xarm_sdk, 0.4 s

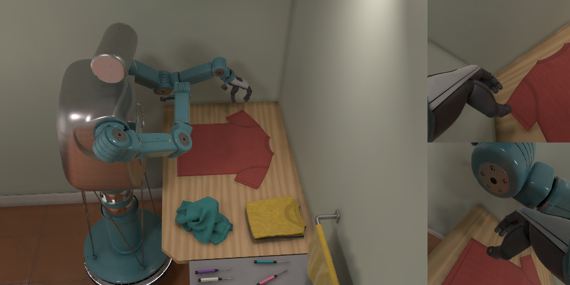R 328 276 895, -1 0 -100, 17 99 0, 38, tips 15 20 124, 21 73 125, 4 73 125. L 608 307 902, -1 0 -100, -99 -14 1, 42, tips 15 -18 125, 21 -75 125, 4 -76 125. Base. Camera 239 -1271 2220, 11 70 -71, 99 -14 2
right.set_servo_cartesian([327.6, 276.4, 894.6, -179.9, -0.3, 170.3])
right.set_gripper_position(337)
right.move_thumb(15.0, 20.2, 124.4)
right.move_index(21.0, 73.3, 125.3)
right.move_middle(4.4, 73.3, 125.1)
left.set_servo_cartesian([608.4, 307.4, 901.9, 179.6, 0.1, -81.9])
left.set_gripper_position(372)
left.move_thumb(15.5, -18.5, 124.8)
left.move_index(20.7, -75.5, 125.5)
left.move_middle(4.5, -75.6, 125.4)
base.move(0.0, 0.0, 0.0)

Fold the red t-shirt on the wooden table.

right.set_servo_cartesian([327.9, 276.3, 856.7, -179.9, -0.3, 170.2])
right.set_gripper_position(336)
right.move_thumb(15.2, 19.9, 123.9)
right.move_index(21.0, 73.5, 125.3)
right.move_middle(4.3, 72.9, 125.4)
left.set_servo_cartesian([608.7, 307.1, 864.8, 179.4, 0.0, -81.9])
left.set_gripper_position(376)
left.move_thumb(15.6, -18.1, 124.8)
left.move_index(20.6, -75.6, 125.5)
left.move_middle(4.5, -75.7, 125.4)
base.move(-0.2, 0.2, 0.0)
